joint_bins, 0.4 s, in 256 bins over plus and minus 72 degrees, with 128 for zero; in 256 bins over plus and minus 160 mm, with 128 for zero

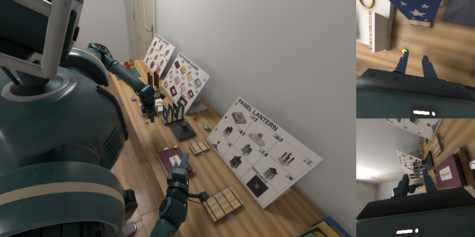R joints -9 30 -33 126 50 -24 -130, 360 -7 170, 56 81 -19, 3 -25 -97, 36. L joints 43 81 -77 128 -131 75 57, 313 377 83, 12 23 -97, 5 -97 -22, 36. Torso joints 473. Base. Camera 164 -336 714, 31 69 -66, 93 -35 7

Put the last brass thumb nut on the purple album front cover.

128 128 128 128 128 128 128 84 120 138 129 127 122 118 189 84 128 128 128 128
